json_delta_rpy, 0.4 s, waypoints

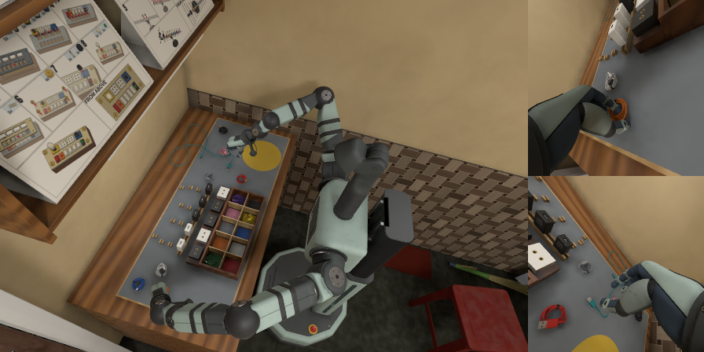R 502 -286 162, 1 1 -100, 100 -1 1, 14, tips 12 21 104, 13 58 105, 5 37 62, -8 34 55. L 590 320 22, -1 -1 -100, -66 76 0, 7, tips 13 -25 105, 13 -54 105, 6 -36 56, -8 -35 49. Base. Camera 292 559 1224, 4 -59 -81, -97 -21 10

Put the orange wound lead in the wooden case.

{"right": {"position": {"x": -0.2, "y": -0.2, "z": -0.1}, "thumb": {"thumb_x": 0.0, "thumb_y": -0.1, "thumb_z": 0.0}, "index": {"index_x": 0.2, "index_y": 0.3, "index_z": 0.5}, "middle": {"middle_x": -0.5, "middle_y": 0.7, "middle_z": -0.6}, "ring": {"ring_x": 0.0, "ring_y": -0.1, "ring_z": -0.4}}, "left": {"position": {"x": -5.5, "y": -21.7, "z": 60.0}, "rotation": {"roll": -0.1, "pitch": 0.0, "yaw": 0.0}, "grip": 0.00, "thumb": {"thumb_x": 0.7, "thumb_y": -5.9, "thumb_z": -1.3}, "index": {"index_x": 0.7, "index_y": 6.1, "index_z": -1.9}, "middle": {"middle_x": -0.1, "middle_y": 0.0, "middle_z": -0.1}, "ring": {"ring_x": 0.0, "ring_y": 0.0, "ring_z": -0.1}}, "base": {"forward": 0.0, "left": 0.3, "turn_left": 0.0}}
